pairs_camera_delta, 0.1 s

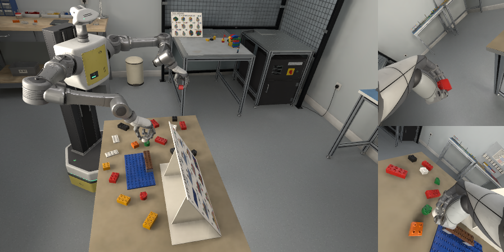R -234 58 1256, -8 80 60, 96 -11 27, 23, tips 15 30 134, 26 69 136, 7 71 135, -11 47 60. L -55 -284 1705, -7 80 59, -100 -4 -5, 25, tips 15 -29 134, 26 -70 135, 8 -70 135, -11 -47 60. Base. Camera 884, 7 -80 -59

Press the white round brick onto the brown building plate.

R: position x=+11 y=+25 z=-33 rotation rx=-1.3 ry=+7.6 rz=+5.5 grip=-15 thumb thumb_x=+3 thumb_y=+26 thumb_z=-9 index index_x=-2 index_y=-14 index_z=-4 middle middle_x=+0 middle_y=-12 middle_z=-4 ring ring_x=+0 ring_y=-1 ring_z=+0 | L: position x=+0 y=+0 z=+0 grip=-15 thumb thumb_x=-5 thumb_y=-41 thumb_z=-18 index index_x=-3 index_y=+21 index_z=-8 middle middle_x=-1 middle_y=+17 middle_z=-8 ring ring_x=+0 ring_y=+1 ring_z=+0 | base forward=+0 left=+0 turn_left=+0.0
